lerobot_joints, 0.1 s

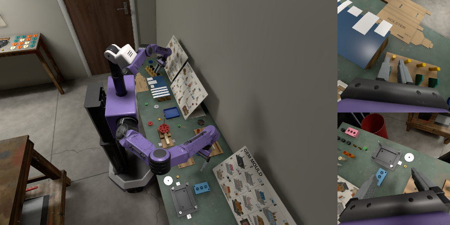R joints 131 55 43 98 -22 -141 41, 433 -407 205, -40 -40 -82, -70 72 0, 94. L joints 118 55 -8 51 12 -115 27, 325 632 72, -54 -31 -79, -50 87 0, 24. Torso joints 730. Base. Camera 183 -779 1171, 13 62 -78, 99 -16 4
{"right_j1.pos": 130.9, "right_j2.pos": 54.7, "right_j3.pos": 42.6, "right_j4.pos": 98.2, "right_j5.pos": -22.2, "right_j6.pos": -140.9, "right_j7.pos": 41.4, "right_grip.pos": 100, "left_j1.pos": 117.9, "left_j2.pos": 54.6, "left_j3.pos": -8.0, "left_j4.pos": 50.8, "left_j5.pos": 12.0, "left_j6.pos": -115.4, "left_j7.pos": 26.8, "left_grip.pos": 25, "t1.pos": 729.6, "forward.pos": 0.0, "left.pos": 0.0, "turn_left.pos": 0.0}

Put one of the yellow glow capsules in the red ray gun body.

{"right_j1.pos": 131.0, "right_j2.pos": 55.0, "right_j3.pos": 42.8, "right_j4.pos": 98.5, "right_j5.pos": -22.5, "right_j6.pos": -140.7, "right_j7.pos": 41.3, "right_grip.pos": 100, "left_j1.pos": 117.5, "left_j2.pos": 54.6, "left_j3.pos": -7.8, "left_j4.pos": 50.4, "left_j5.pos": 12.2, "left_j6.pos": -115.6, "left_j7.pos": 26.7, "left_grip.pos": 25, "t1.pos": 729.6, "forward.pos": 0.2, "left.pos": 0.0, "turn_left.pos": 0.0}
